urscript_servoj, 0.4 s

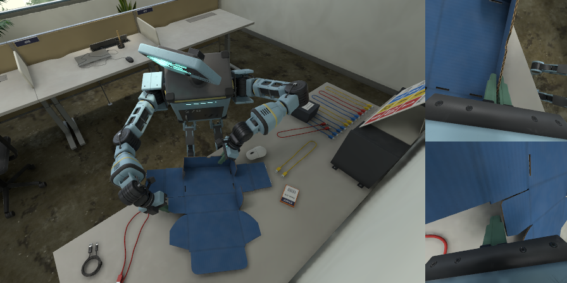R joints 114 24 -68 47 -81 89 -161, 682 -185 24, -3 48 -88, -4 88 48, 0. L joints 148 39 -115 115 -65 47 -24, 473 70 59, 4 -48 -88, -100 -4 -3, 3. Torso joints 326. Base. Camera 1103 3 912, -67 3 -74, 9 99 -4
servoj([1.9931, 0.4174, -1.1882, 0.8161, -1.4162, 1.5579, -2.8075]) # right
rq_move(255) # right
servoj([2.5869, 0.6764, -2.0133, 1.9996, -1.1287, 0.8210, -0.4237]) # left
rq_move(249) # left
set_torso([0.326])
set_base([0.000, 0.000, 0.0000])

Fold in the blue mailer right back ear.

servoj([2.0598, 0.3869, -1.1804, 0.8151, -1.4073, 1.6066, -2.7485]) # right
rq_move(254) # right
servoj([2.5844, 0.6796, -2.0120, 2.0001, -1.1267, 0.8191, -0.4277]) # left
rq_move(255) # left
